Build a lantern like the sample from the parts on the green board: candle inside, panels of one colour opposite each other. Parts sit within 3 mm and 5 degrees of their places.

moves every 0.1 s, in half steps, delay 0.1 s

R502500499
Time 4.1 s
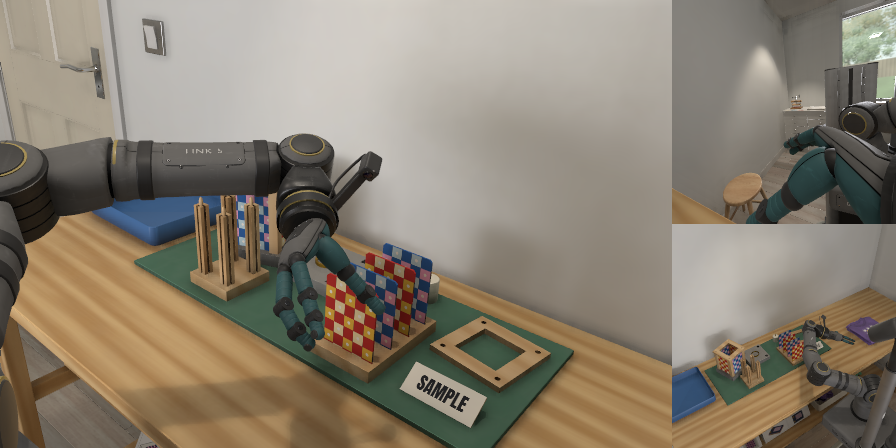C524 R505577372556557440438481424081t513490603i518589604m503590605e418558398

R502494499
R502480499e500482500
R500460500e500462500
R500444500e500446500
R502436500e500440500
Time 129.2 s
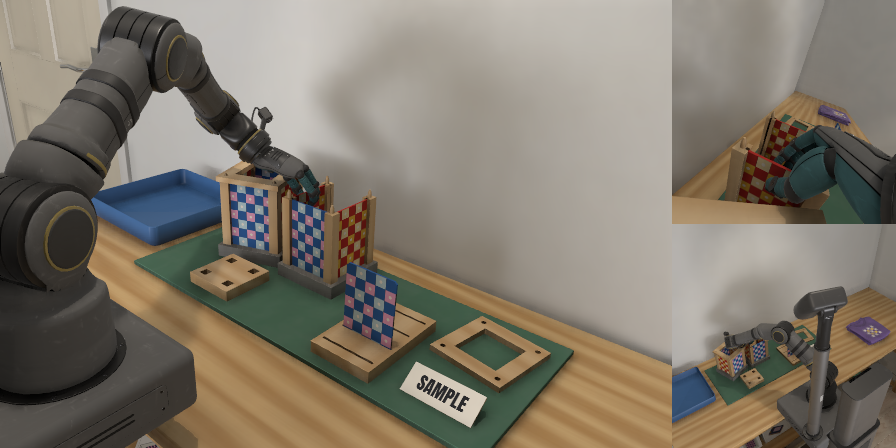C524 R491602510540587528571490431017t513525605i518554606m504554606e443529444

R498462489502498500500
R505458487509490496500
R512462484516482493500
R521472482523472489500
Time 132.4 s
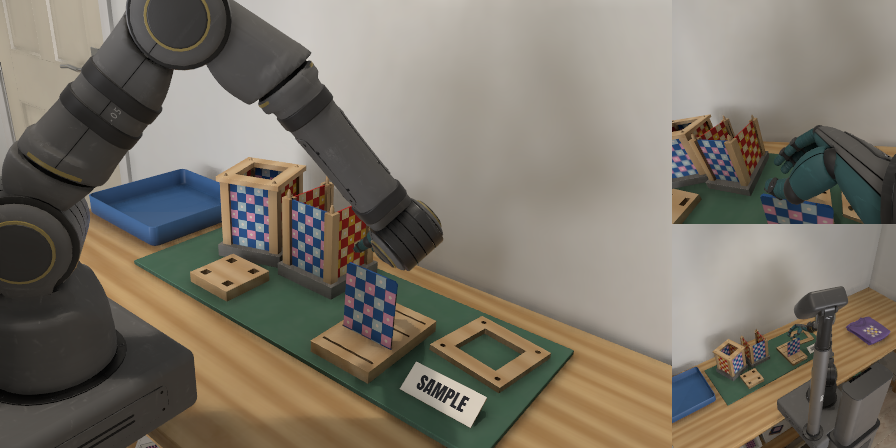C524 R516596448446562556573501569018t513524605i518555606m504555606e466515401

R519538474492484498500
R501528494
hold
hold
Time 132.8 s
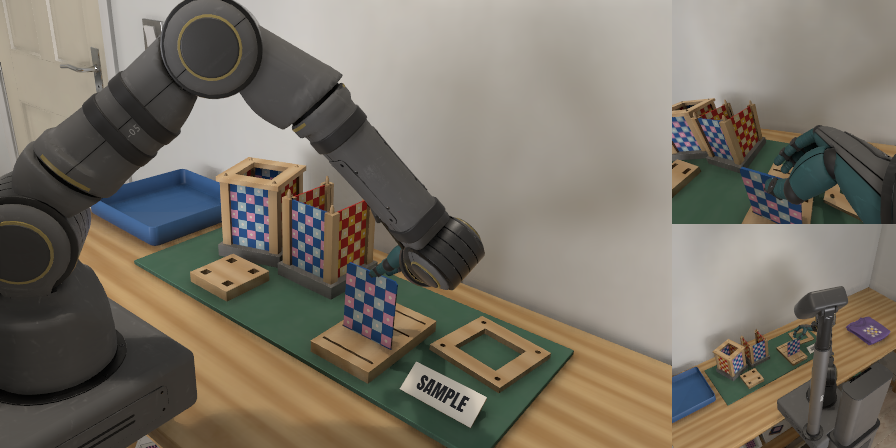C524 R520602442441565548566504575018t513524605i518555606m504555606e473521401

hold
R500500502
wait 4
R493510504t500505500i500494500m500495500
R488522509t500506500i500493500m500494500
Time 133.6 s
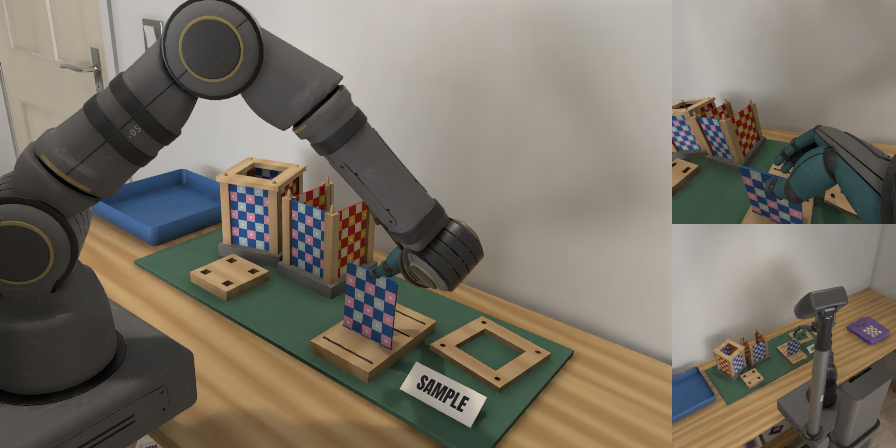C524 R520602442441565548566504575018t513524605i518555606m504555606e473521401

R482530514t500506499i500492499m500494499
R482530514t500506499i500492499m500494499
R488522509t500505500i500493500m500494500
Rm500495500
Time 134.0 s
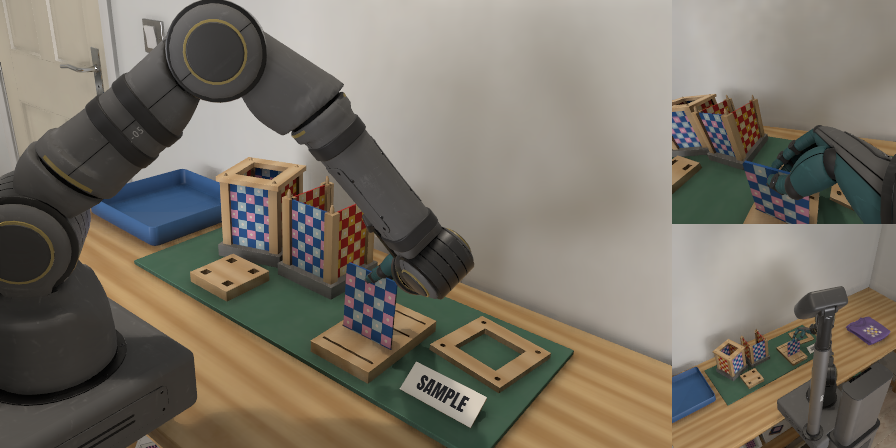C524 R518606444441565548566504575005t513530604i518547605m504548605e474522401

Rt500499500i499498499m500499500
R500502502t500504498i499497498m500500499
Rt501509496i499495497m500499498
Rt501511495i500494497m500498498
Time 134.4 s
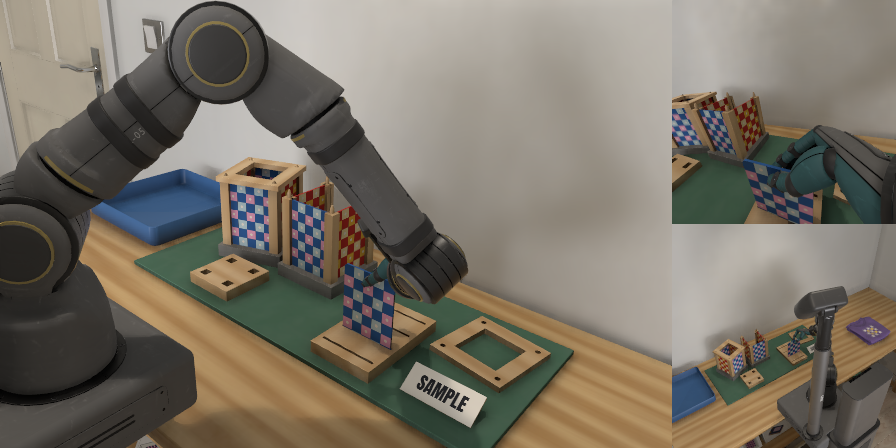C524 R517608445441565548566504575001t513531605i518544605m504545605e474523402

Rt501509497
Rt501509497i499493498m500497499
Ri499494498
R499498498503500497500t501508497m500498499
R497494495503500495500m500498499
R495478495505500495500t500507498i499495498
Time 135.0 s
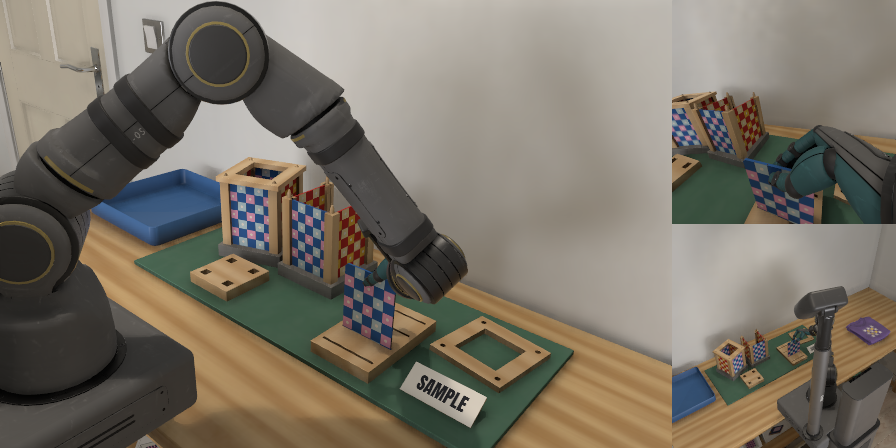C524 R517608445441565548566504575000t513532604i518543605m503545605e474523402

R497458497
R498440501
R498428508500500500500m500499500
R498416524
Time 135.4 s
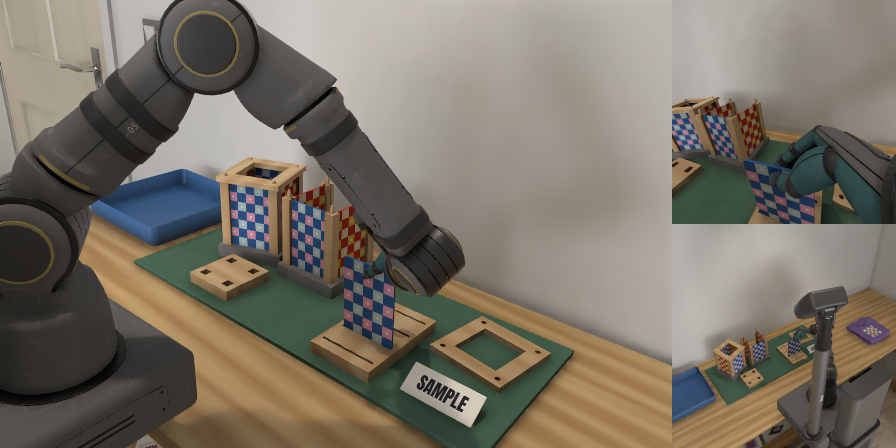C524 R516603444443565550566500575000t513532604i517543605m503545605e471520401

R498406543498500500500
R496396561499500498500
R493390572499500498500
R491388580499500498500
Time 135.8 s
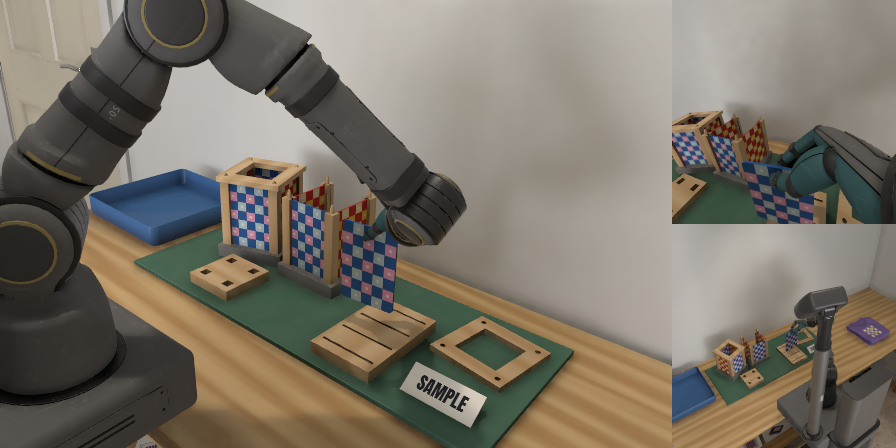C524 R516589449443566549566501575000t512532604i517543605m503545605e464513402

R490388586
R491394592499500498500
R487404600499500498500
R484424613497500495500
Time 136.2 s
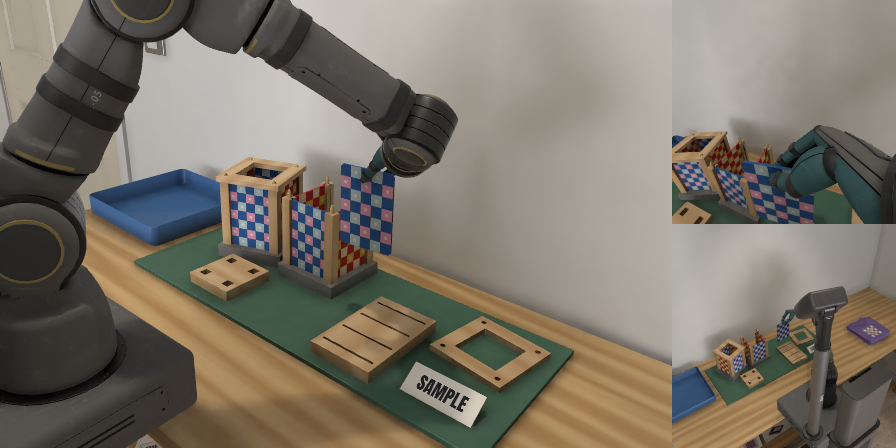C524 R515572462444567548566501575000t512532604i517543605m503545605e456509404

R479444623497500495500
R477466632497500495500
R476482636497500495500
R478492639497500495500
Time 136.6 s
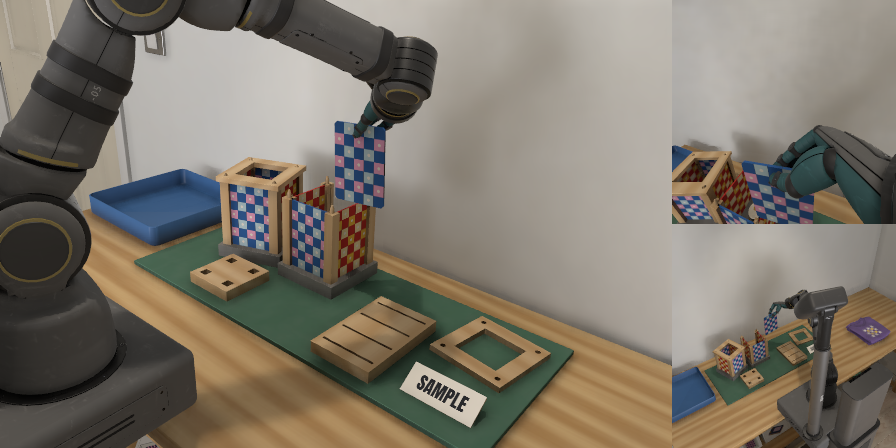C524 R512561481445570547565501576000t512532604i517543605m503545605e453508408

R478498637497500493500
R482502629
R486506614499502496500
R491518582499502498500
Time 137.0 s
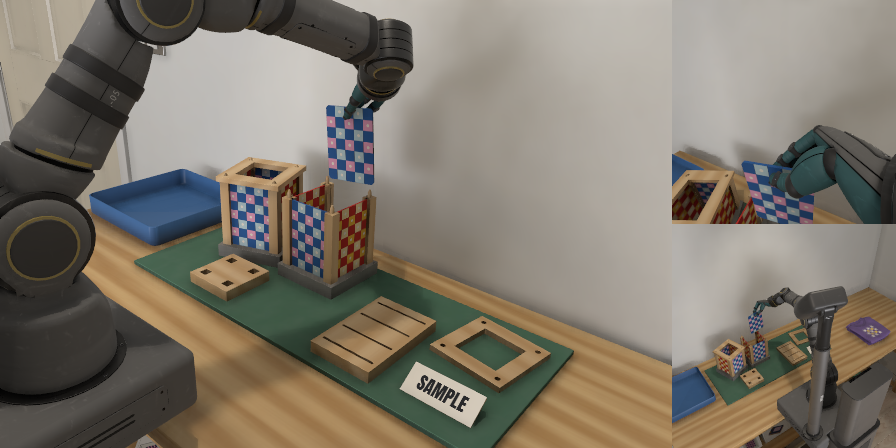C524 R509561502447572545565501576000t512532604i517543605m503545605e455512416

R495526548t502507498i500496499m500498499
R499524522
R500514508
hold
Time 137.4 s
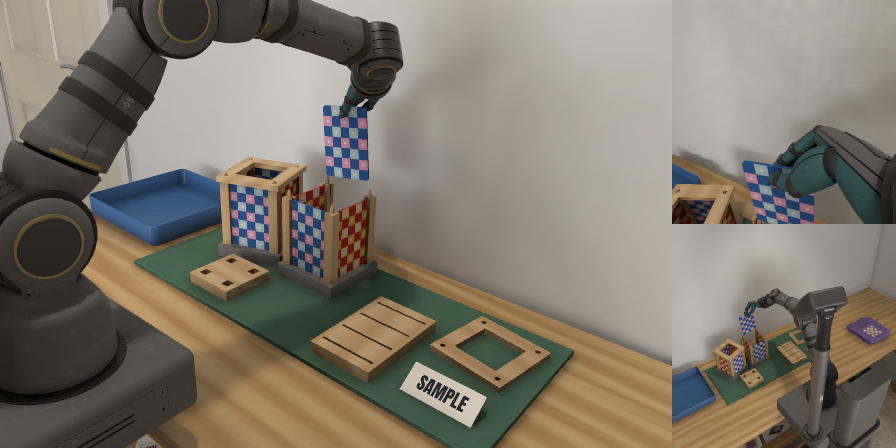C524 R507564512448573545566501575000t513533604i517544606m503545605e457516422

hold
hold
hold
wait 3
R505500497505506497500
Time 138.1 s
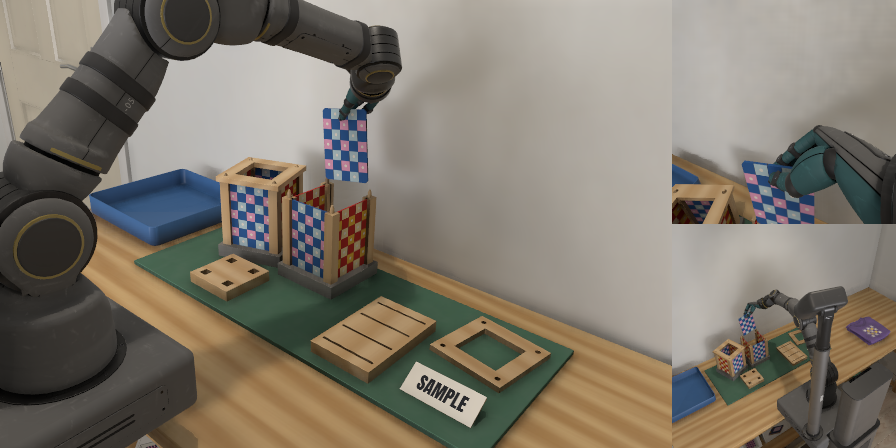C524 R507565513448573545566500575000t513533604i517544606m503545605e457516422

R507500497507510496500
R511500496511514496500
R511504496511516496500
R514512495t500506498i500495498
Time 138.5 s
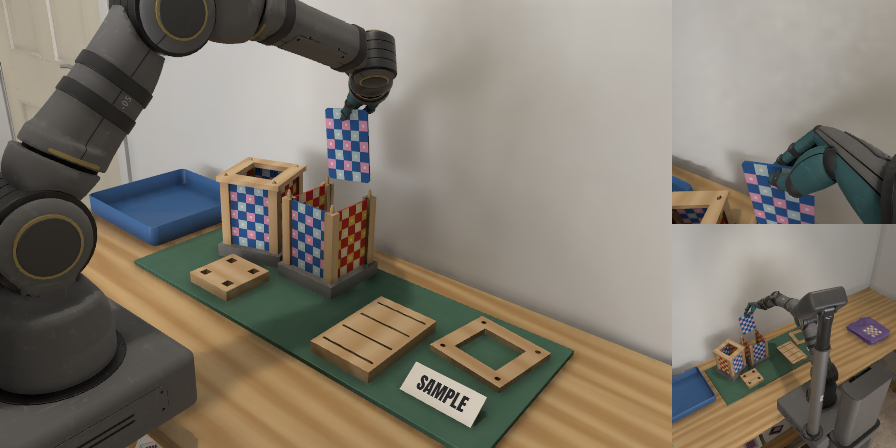C524 R508565513452572550569496572000t513533604i517544606m503545605e456515421

R516520493
R512526495
R507528497
R497520503
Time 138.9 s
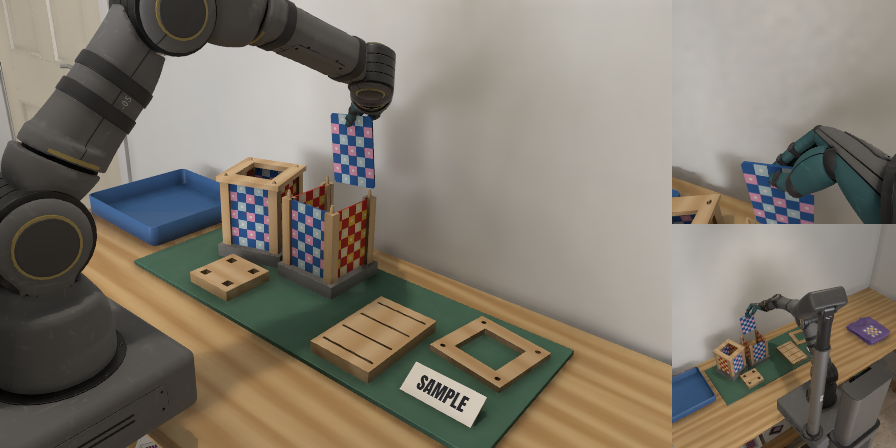C524 R510568512455571554572494569000t513532604i518544605m503545605e456515420

R490510508500498500500
R488504507500494500500
R489502504500492500500
R492500498500490500500
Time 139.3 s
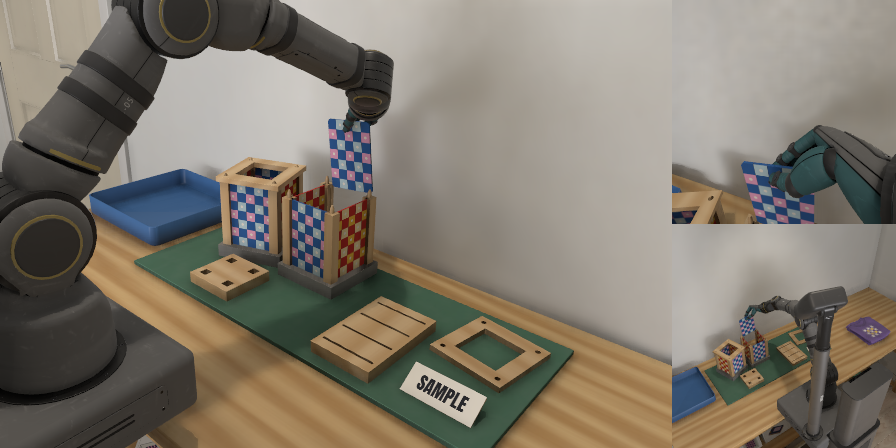C524 R509570513454571553571494570000t513532604i518544605m503545605e457515420

R495498497500488500500
R497498497500488500500
R497500497500490500500
R498500500500498500500
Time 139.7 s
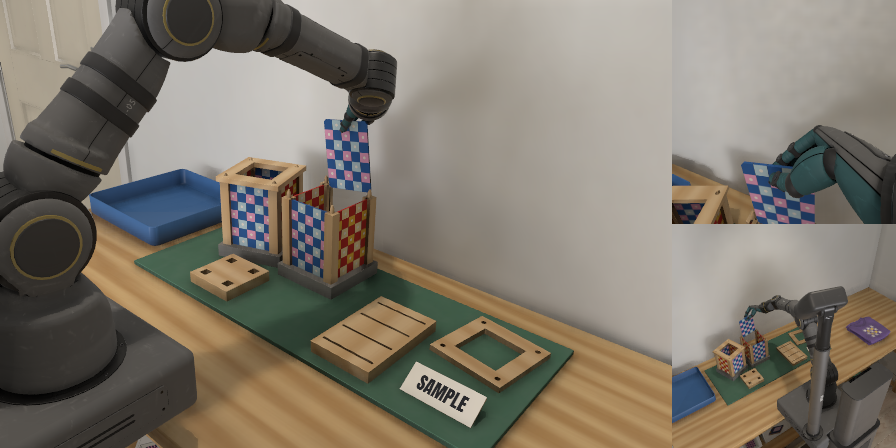C524 R508570513451571550567494574000t513532604i518544605m503545605e458516421

R500498500500504500500
R502498500500506500500
hold
hold
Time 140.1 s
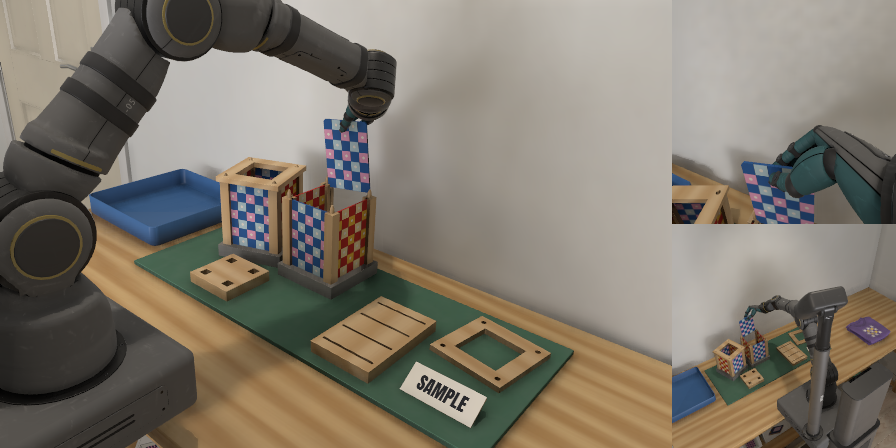C524 R508570513451571551567494574000t513532604i518544605m503545605e458516421

R500500500
hold
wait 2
R494500507500504502500
R489500512498508501500
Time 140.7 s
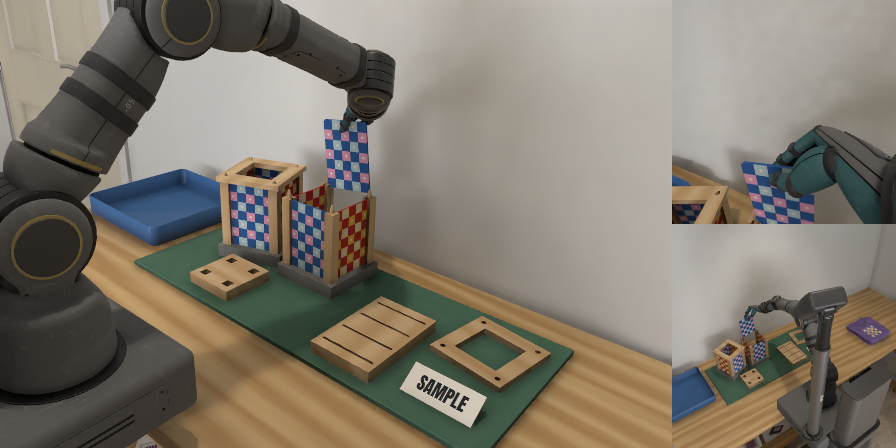C524 R508570513451571551568494573000t513532604i518544605m503545605e457516421

R487506511
R492512506
R503512497e507504496
R510510492e510504494
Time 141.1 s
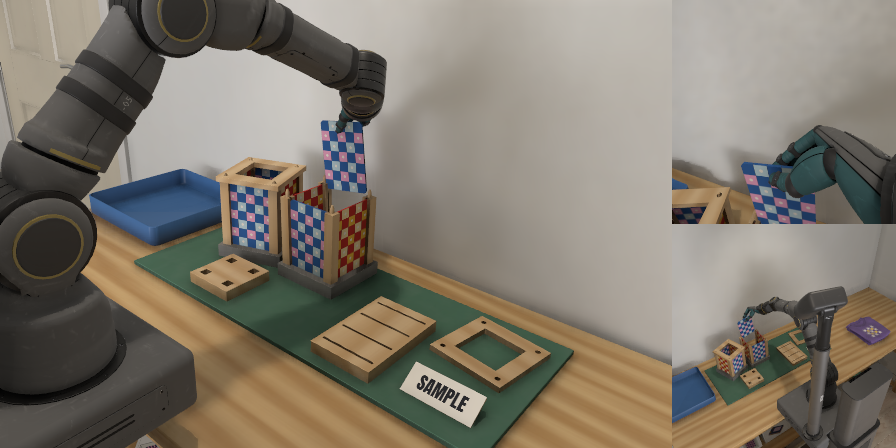C524 R506571515453571552570495571000t513532604i518544605m503545605e456515421

R511504488500504500500
R507500489500508500500
R502500490500512500500
R500498492500512500500
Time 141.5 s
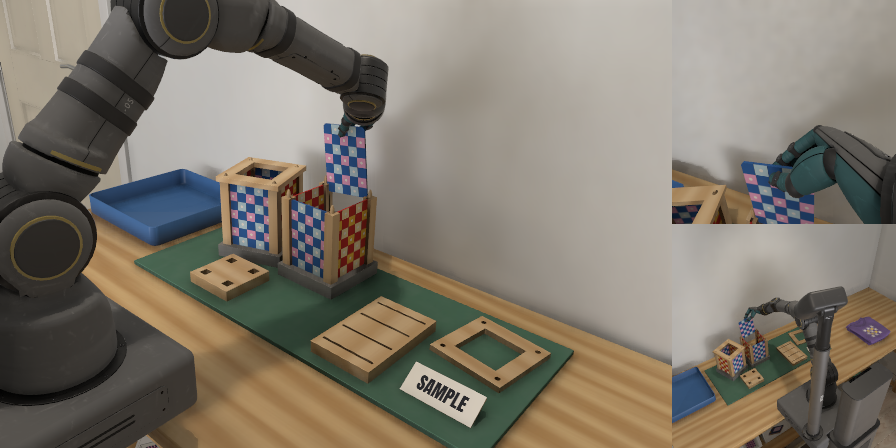C524 R507572513454571553572495569000t513532604i518544605m503545605e457515420

R499500494500514500500
R499502496498512500500
R500508500498504500500
R502514500500494502500
